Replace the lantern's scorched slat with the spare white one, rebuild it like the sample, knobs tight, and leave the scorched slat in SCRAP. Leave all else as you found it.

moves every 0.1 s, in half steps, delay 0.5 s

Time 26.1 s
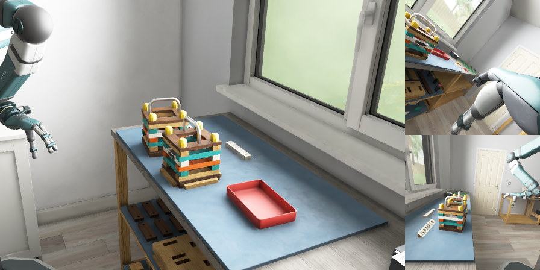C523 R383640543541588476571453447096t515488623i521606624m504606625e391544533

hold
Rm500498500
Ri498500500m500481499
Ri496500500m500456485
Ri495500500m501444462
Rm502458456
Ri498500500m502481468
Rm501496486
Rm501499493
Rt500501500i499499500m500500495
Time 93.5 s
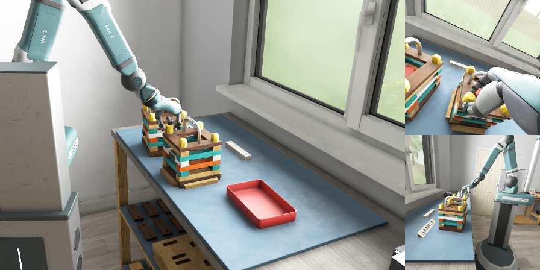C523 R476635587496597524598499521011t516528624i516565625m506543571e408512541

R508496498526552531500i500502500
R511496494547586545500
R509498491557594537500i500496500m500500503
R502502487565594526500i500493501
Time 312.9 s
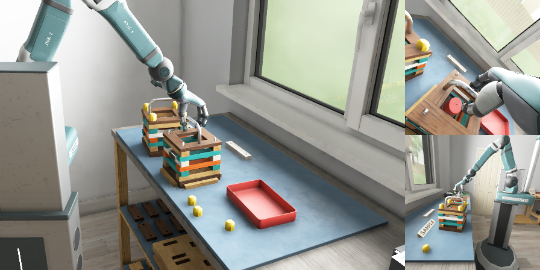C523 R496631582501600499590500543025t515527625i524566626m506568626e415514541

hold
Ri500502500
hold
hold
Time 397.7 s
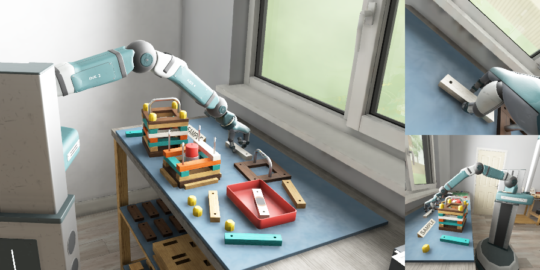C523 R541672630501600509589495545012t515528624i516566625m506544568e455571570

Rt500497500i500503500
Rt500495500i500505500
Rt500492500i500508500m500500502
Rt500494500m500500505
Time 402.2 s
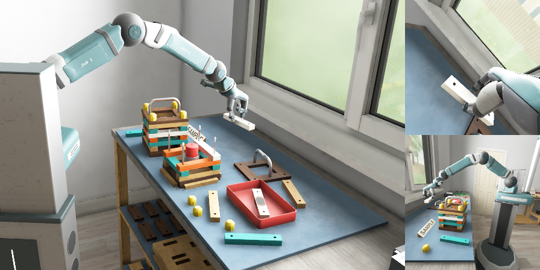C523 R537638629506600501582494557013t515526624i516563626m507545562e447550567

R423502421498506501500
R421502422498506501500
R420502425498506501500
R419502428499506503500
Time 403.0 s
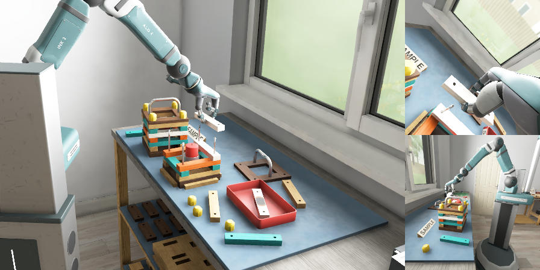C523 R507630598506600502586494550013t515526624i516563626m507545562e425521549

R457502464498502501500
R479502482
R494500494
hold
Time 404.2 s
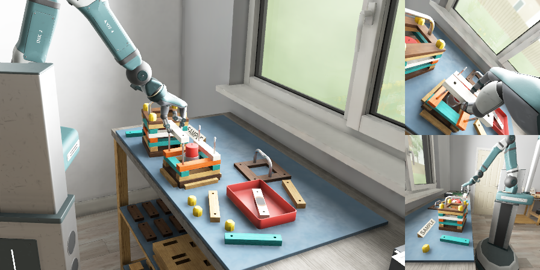C523 R482631576506600500589495546013t517526624i516564626m507545562e406511536

hold
hold
R500502500
R500506500500498500500
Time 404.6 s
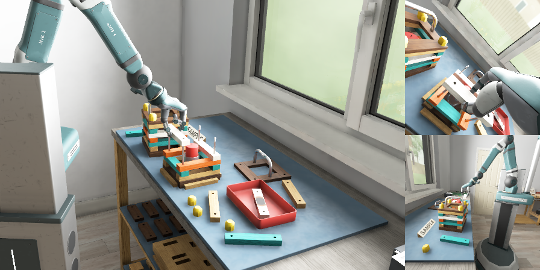C523 R482634576506600499588495547013t517526624i516564626m507545562e408511537

R500510500
R500510500
R500508500500500500500
R500508500
hold
R503502501
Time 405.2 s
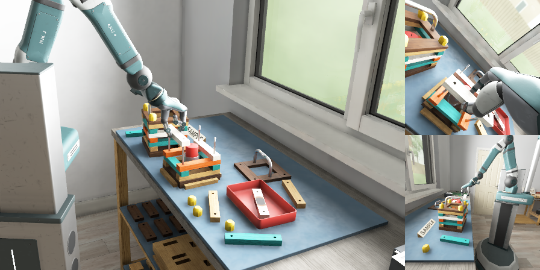C523 R482634576507600499588494548013t517526624i516564626m507545562e409512537

R501502502
R499502503
R498502501t500516495
R497502499
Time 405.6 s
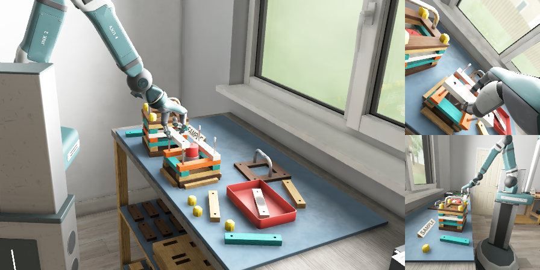C523 R482636576507600499588495548013t517526624i516564626m507545562e411512538

hold
R499502498
R501502497
R504502498
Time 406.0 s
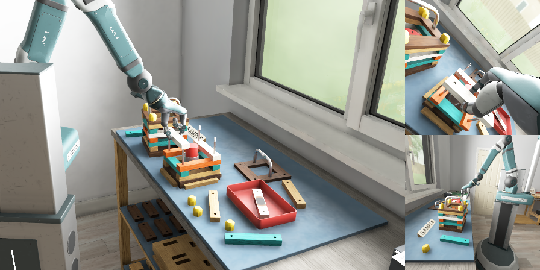C523 R482637577507600499588494548013t517526624i516563626m507545562e411512539

R503502501
R504502503
R501506502
R498508501
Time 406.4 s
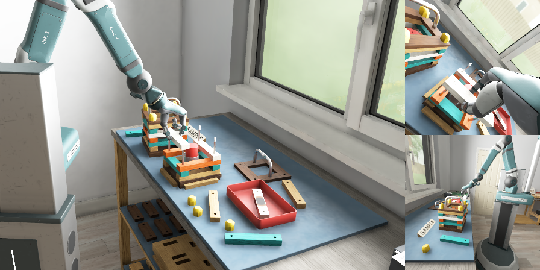C523 R482637576507600499588494548013t517526624i516563626m507545562e411513539

R498512501
R500512500
R500510500
R500510500
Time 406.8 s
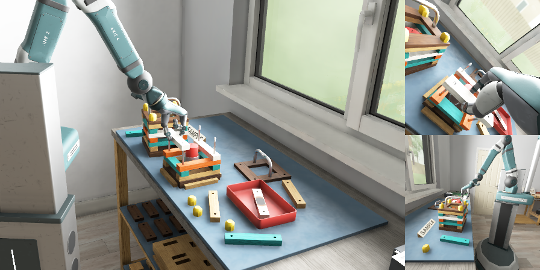C523 R482638576507600499588495548013t517526624i516563625m507545562e412513539

R500512500
R500512500
R500512500
R500512500
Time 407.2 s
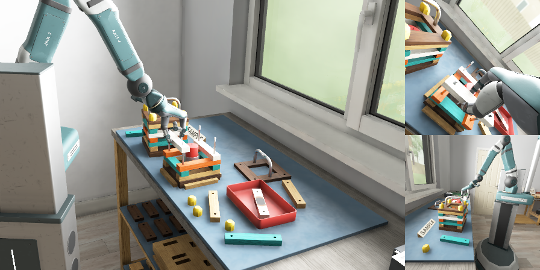C523 R482640576507600499588494548013t517526624i516563626m507545562e414514540

R500510500
R500510500
R500512500
R500512500
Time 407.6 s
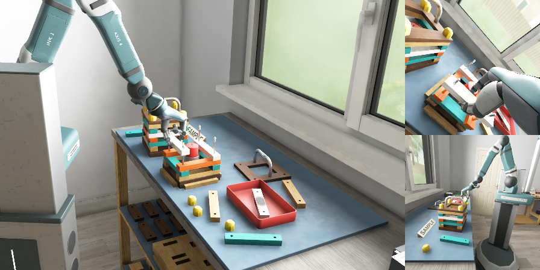C523 R482643576507600499588494548013t517526624i516563626m507545562e416515541

R500510500
R500510500
R500512500
R500512500
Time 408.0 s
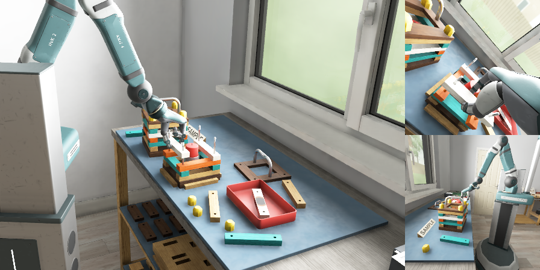C523 R482645576507600499588494548013t517526624i516563626m507545562e418516542

R500512500
R500510500
R500512500
R500512500
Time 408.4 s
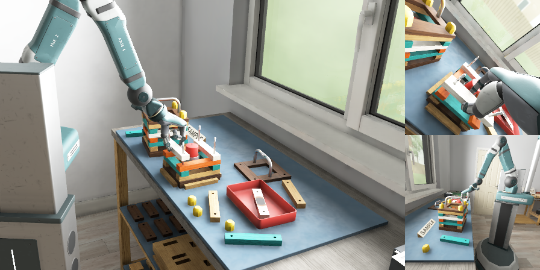C523 R482647576507600499588494548013t517526624i516563626m507545562e420517543

R500512500
R500510500
hold
R500502500
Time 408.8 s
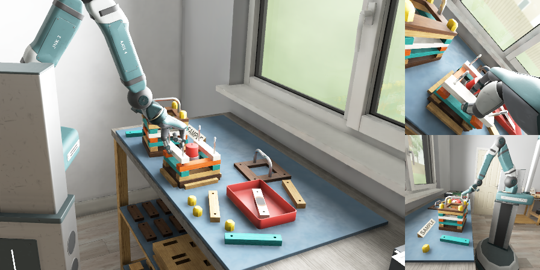C523 R482650576507600499588494548013t517526624i516563626m507545562e423518544

hold
hold
Rt500509498i501491498
Rt500501500i500499500
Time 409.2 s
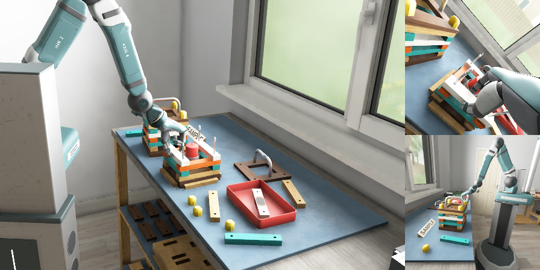C523 R482652576507600499588494548013t517526624i516563626m507545562e425520545

Rt500498500i500502500
Rt500496500i500503500
Rt500496500i500504500
hold
Rt500501500i500504500m500499504
Rt499502500m500499506
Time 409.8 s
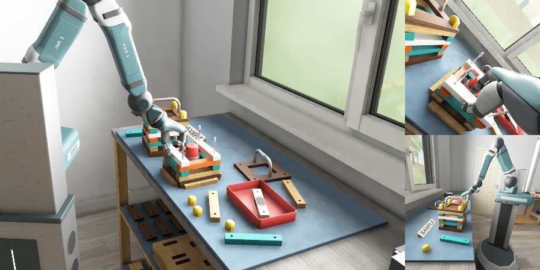C523 R482652576507600499588494548014t517525624i516564626m507545562e425520545

hold
Rm500500506
hold
hold
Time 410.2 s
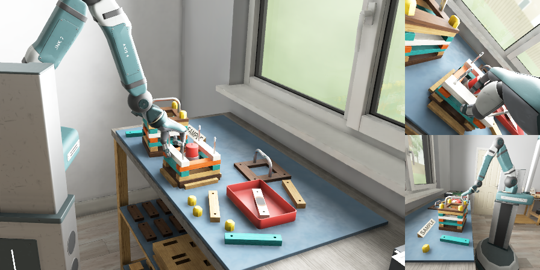C523 R482652576507600499588494548020t516521624i516568626m507545562e425520545

R500490500
R500470500i499501499
R500442500m500500501
R500416500
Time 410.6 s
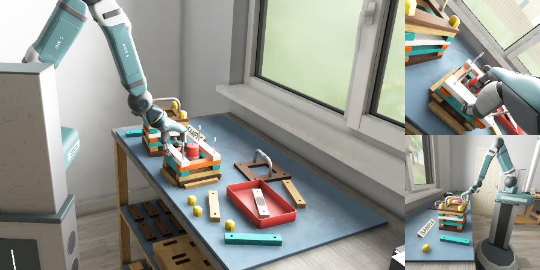C523 R482652576507600499588494548019t516523624i516570626m507544569e425520545

R498406505500496500500t500495500i500504500m500500502
R499410519497492499500
R499428539495484496500
R498456563492474493500m500500501
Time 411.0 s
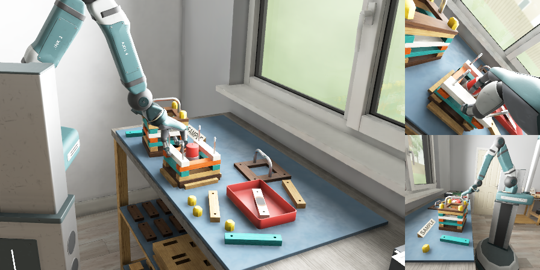C523 R482650576507600499588494548019t516523624i516571626m507544571e422518544

R493478579491468491500
R490484585491466491500
R485484588492466490500
R480484588492466490500
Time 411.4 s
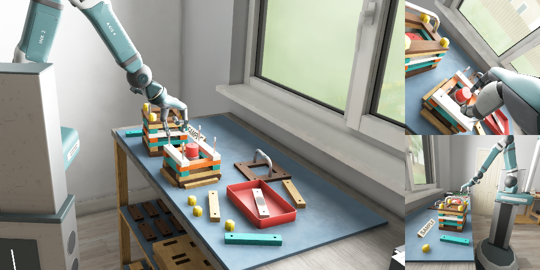C523 R482631578508600499586494550024t516520624i515574625m507544573e406511537

R476484589492466490500
R471484589493466488500
R467484589493466488500
R462484589493466488500
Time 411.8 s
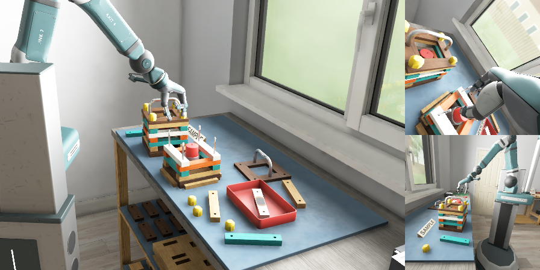C523 R481624593514599494573494568026t516518624i515575625m507544574e404511538

R459484588495466487500
R454484587495466487500
R450484587496466489500
R447484586496466489500
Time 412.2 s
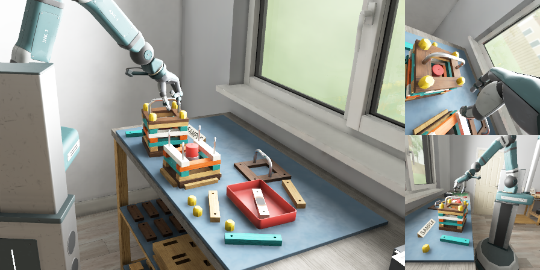C523 R477620611524597493552493585026t516518624i515575625m507544574e404512543

R441484585495466487500
R438488582497466486500
R433498582498466488500
R430512580498468488500
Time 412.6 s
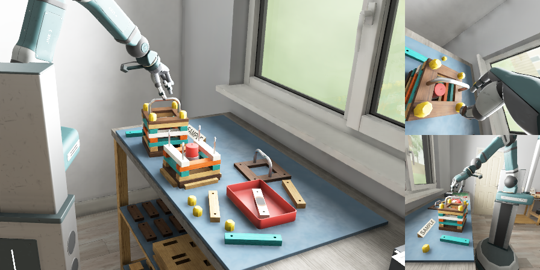C523 R470616629534594496528494596026t516518624i515575625m507544574e404513549

R431532574498468488500
R436556562498472488500
R449578548500478491500
R466594530502488495500
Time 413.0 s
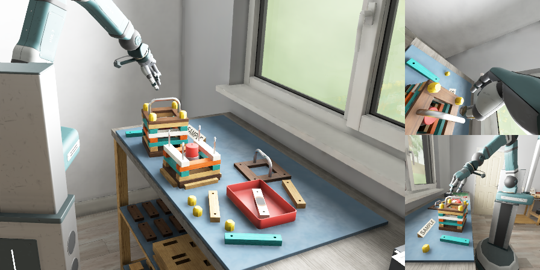C523 R459613647544590502502496600026t516518624i515575625m507544574e402514555

R479604516501494497500
R489608506
R496608500
R497604499
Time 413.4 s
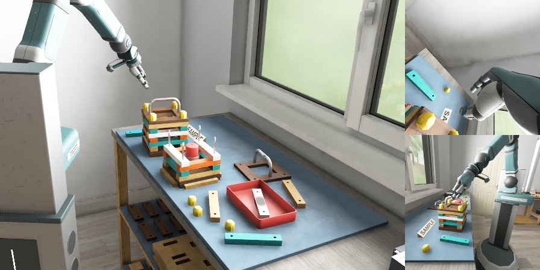C523 R445620663551586511479500598026t516518624i515575625m507544574e402519565

R497592499
R498570501
R498544501
R500520500
